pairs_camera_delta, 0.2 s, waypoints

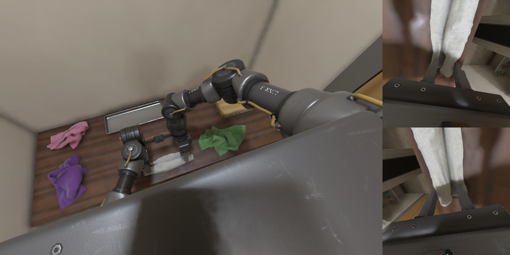R -32 132 814, 12 74 66, -30 -60 74, 45. L -203 184 787, 12 74 66, 30 61 -73, 35. Base. Camera 820, 0 -46 -89

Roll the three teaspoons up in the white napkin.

R: position x=-4 y=-4 z=-2 rotation rx=+6.0 ry=-1.8 rz=+0.9 grip=+25 | L: position x=+0 y=-6 z=-1 rotation rx=+6.0 ry=-1.8 rz=+0.9 grip=+35
